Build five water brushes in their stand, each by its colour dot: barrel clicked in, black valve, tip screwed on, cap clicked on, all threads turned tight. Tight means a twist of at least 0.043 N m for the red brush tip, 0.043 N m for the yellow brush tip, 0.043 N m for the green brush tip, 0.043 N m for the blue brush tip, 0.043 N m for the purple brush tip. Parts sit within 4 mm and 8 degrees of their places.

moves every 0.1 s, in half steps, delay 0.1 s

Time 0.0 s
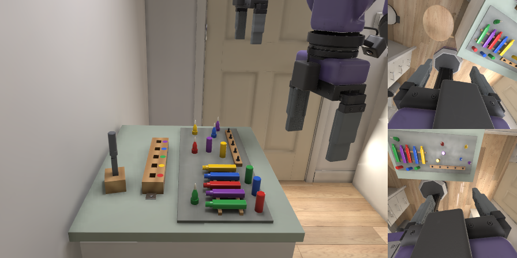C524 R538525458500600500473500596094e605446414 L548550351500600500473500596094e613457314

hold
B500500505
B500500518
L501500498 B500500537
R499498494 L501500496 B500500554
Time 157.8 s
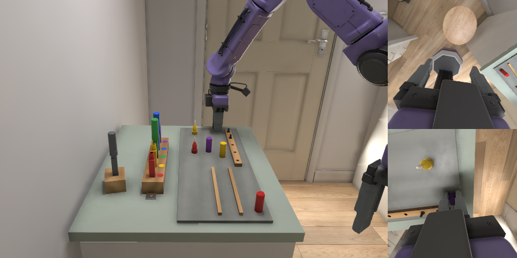C524 R524603484500600500493500600017e562483447 L565567314500600500442500582094e639475301

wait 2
R493476493500494500500
R480452483500488500500
R457430464500480500500
R435424443500474500500
R415426429500468500500
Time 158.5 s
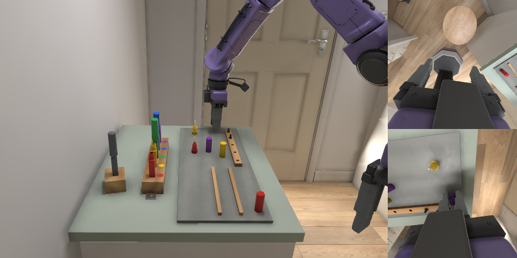C524 R522599482500600500489500599017e564480444 L565567314500600500442500582094e639475301

R406430422500466500500
R402436420498466499500
R402438417498466499500
R400442416500466500500
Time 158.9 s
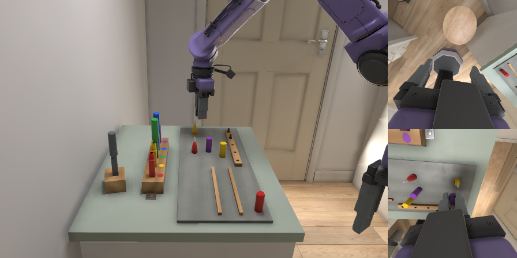C524 R509587472500600501472499596017e563478437 L565567314500600500442500582094e639475301

R400446416500466500500
R399454415500466500500
R400464416499466502500
R413488425499466502500
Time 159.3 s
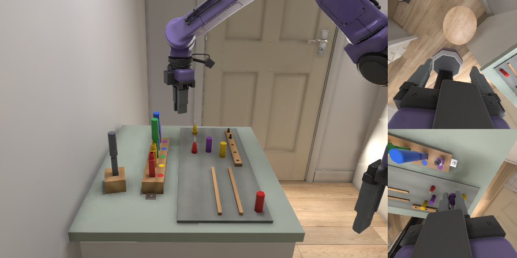C524 R493578458501600501454500589017e559481432 L565567314500600500442500582094e639475301

R432508441499468502500
R457516464499478502500
hold
hold
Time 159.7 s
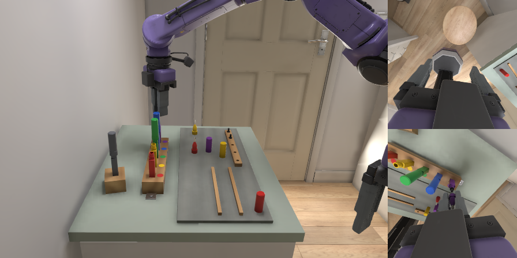C524 R478576446501600500437500578017e553488430 L565567314500600500442500582094e639475301

R500500500500498500500
hold
hold
hold
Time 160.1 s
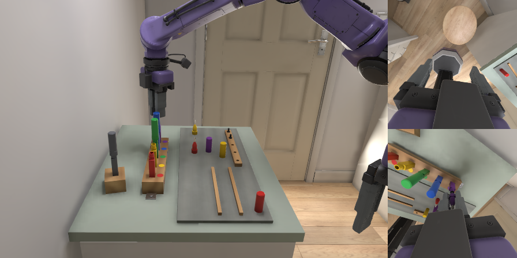C524 R477577445500600500436500577017e553489430 L565567314500600500442500582094e639475301

R503506500500500510500e509486491
R504512501500500517500
R504520501
R503522500500500510500
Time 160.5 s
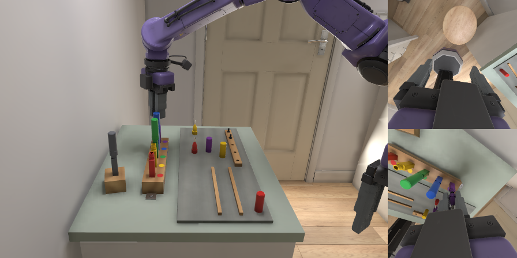C524 R477577445498600500435499576017e554487429 L565568314500600500442500582094e639475301

R500522500
R498520499499494502500
R500512500503454500500
R500506500507410500500
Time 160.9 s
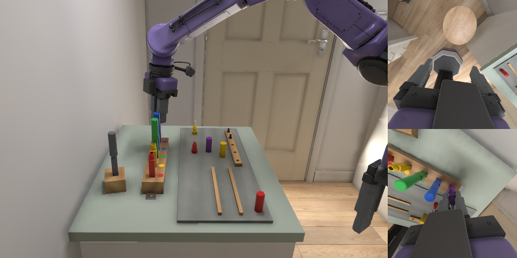C524 R477581445492600500436495576017e554487429 L565567314500600500442500582094e639475301

R500500500510374500500
R500500500512360501500
R500500500510354500500
R500500500512354501500
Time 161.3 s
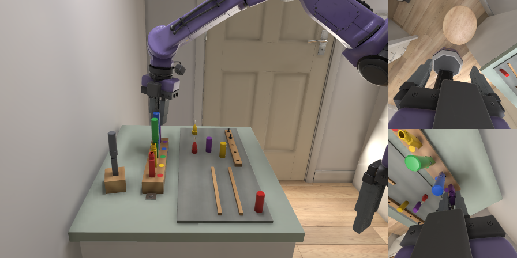C524 R477582445493600500404493529017e555487435 L565567314500600500442500582094e639475301

R500500500510352500500
R502500501512354501500
R500500500512354501500
R500500500512354501500
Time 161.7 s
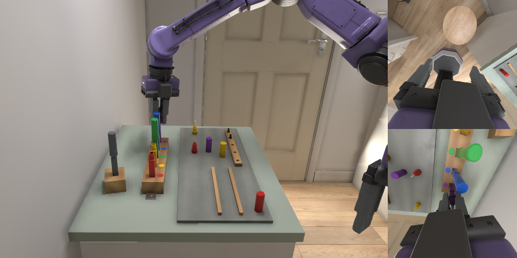C524 R477582445493600500414494449017e556489444 L565567314500600500442500582094e639475301

R501500498510352500500
R500500500510352500500e508526547
R500500500510354500500
R500500500510362500500
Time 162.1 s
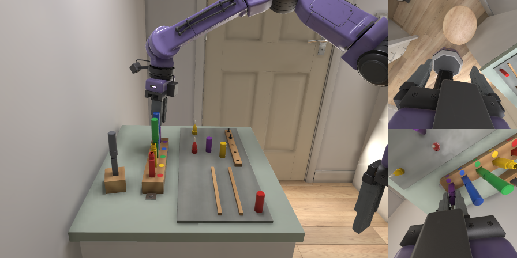C524 R477582445492600500480498402017e558493453 L565567314500600500442500582094e639475301

R501504498506400492500
R500506500503450485500e480536500
R498508499499524484500e478528489
R498506499500584490500e484510481
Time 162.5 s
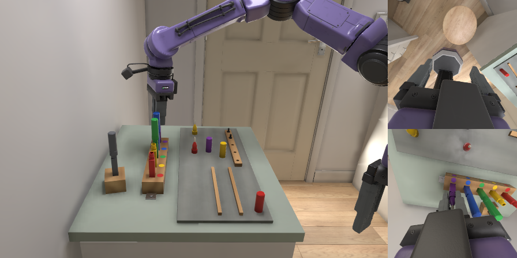C524 R477582445494600500539502408017e557498457 L565567314500600500442500582094e639475301

R498504499500624497500
R500504500500642500500
R500504500500646500500
R500504500498648499500
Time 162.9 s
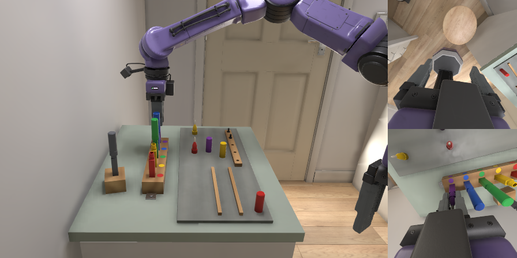C524 R477583445500600500489500401017e555498453 L565567314500600500442500582094e639475301

R500504500498648499500
R500504500500648500500
R500504500500648500500
R500504500500648500500
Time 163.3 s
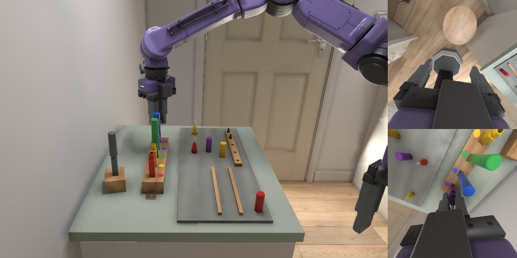C524 R477583445500600500420500440017e554494446 L565567314500600500442500582094e639475301

R500504500500648500500
R500504500500648500500
R500504500500648500500
R500504500500648500500
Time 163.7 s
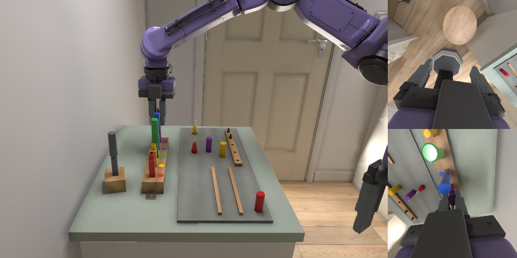C524 R477583445501600500401500516017e553492439 L565567314500600500442500582094e639475301

R499504502502648501500
R499504502502648501500
R499504502502648501500
R499502502500648500500
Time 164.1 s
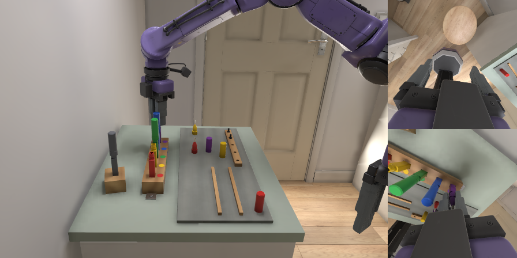C524 R477583445501600500436500577017e551492431 L565567314500600500442500582094e639475301

R499502502500650500500
R499502502502648501500
R500502500502648501500
R500502500502648501500e493510455
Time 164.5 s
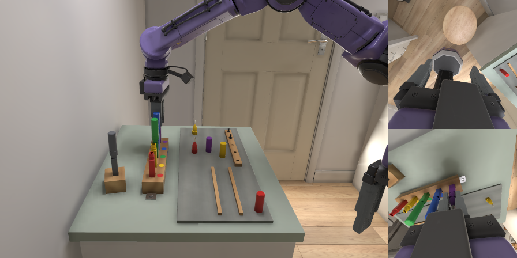C524 R477583445501600500512500599017e550492425 L565567314500600500442500582094e639475301

R500502500502648501500
R499502502502648501500
R499502502502648501500
R499502502500648500500
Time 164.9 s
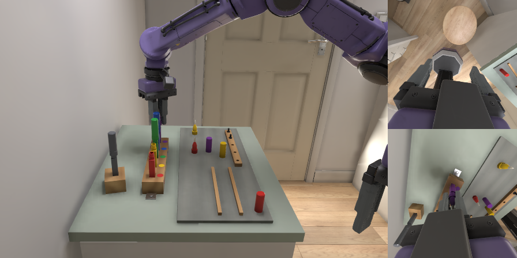C524 R477583445500600500586500551017e549494419 L565567314500600500442500582094e639475301

R499500502500648500500
R500500500500648500500
R500500500503648500500e495518469
R500500500503646500500
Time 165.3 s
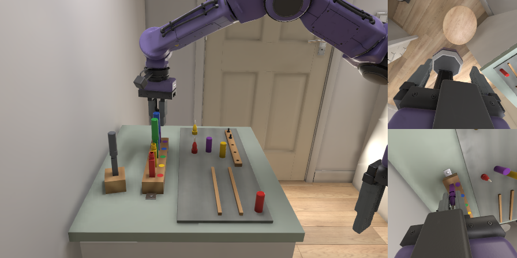C524 R477583445500600499598500482017e548496415 L565567314500600500442500582094e639475301

R500500500501644498500e493526468
R500500500500638500500
R500500500500600500500
R500500500500556500500
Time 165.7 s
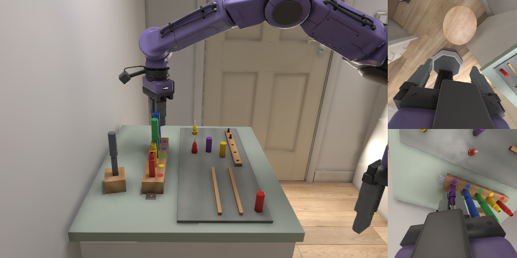C524 R477583445500600500546500411017e548499410 L565567314500600500442500582094e639475301

R500500500500520500500
hold
hold
hold
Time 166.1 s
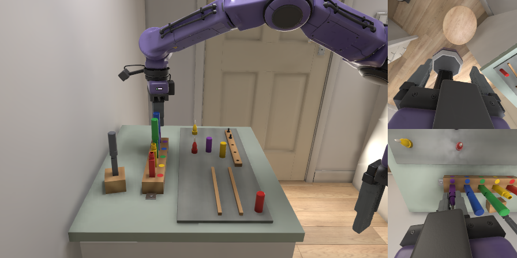C524 R477583445500600500522500403017e547500409 L565567314500600500442500582094e639475301

R500500500500500500510
R500500500500500500507
hold
hold
R500498500500476500500
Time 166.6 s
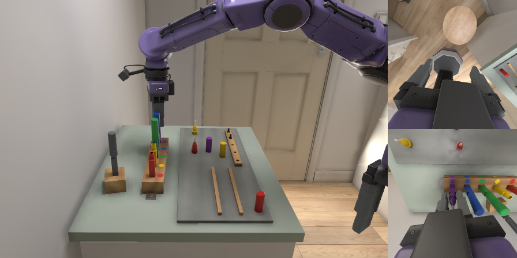C524 R477583445500600500522500402024e547500409 L565567314500600500442500582094e639475301

R500500500500432500500
R500500500500390500500
R502500501500364500500e503488512
R502498501500358500500
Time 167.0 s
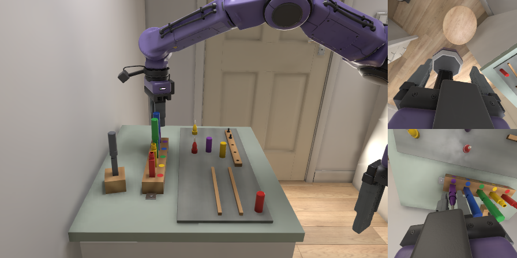C524 R477583445500600500548500413024e548499411 L565567314500600500442500582094e639475301

R502498501500356500500
R501498498500354500500
R501500498500354500500e503488520
R500500500500354500500
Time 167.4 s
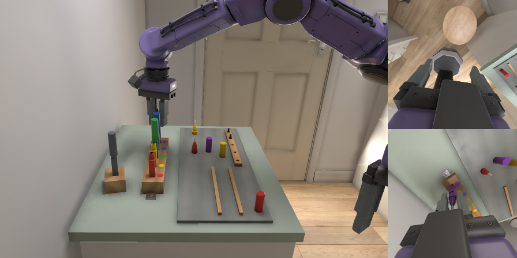C524 R477583445500600500597500474024e548496413 L565567314500600500442500582094e639475301

R500500500500356500500
R500500500500354500500
R500500500500354500500
R500500500500354500500e505490528
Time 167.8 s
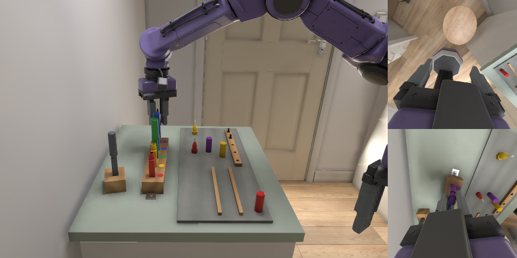C524 R477583445500600500585500552024e549494417 L565567314500600500442500582094e639475301

R500498500498356499500
R500498500501356498500
R500498500501356498500
R501500498500354500500
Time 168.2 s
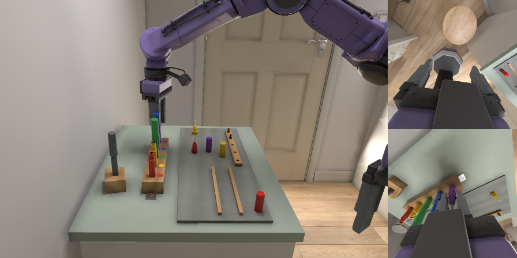C524 R477583445500600500530500595024e550493422 L565567314500600500442500582094e639475301

R500500500500354500500
R500500500500354500500
R500500500500354500500
R500500500500356500500e506498539
